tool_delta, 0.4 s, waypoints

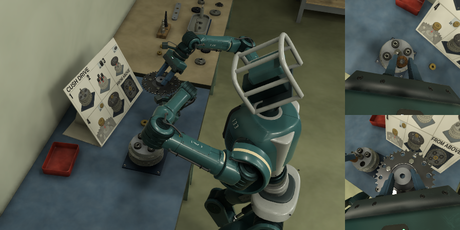R 8 1098 1430, -56 78 -27, -44 -1 90, 43. L -16 1145 1182, -57 81 -9, -14 1 99, 28. Base. Camera 2168, 3 67 74, 100 -5 0

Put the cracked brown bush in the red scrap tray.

R502499497500500500490 L577495526492502510472 B500500500
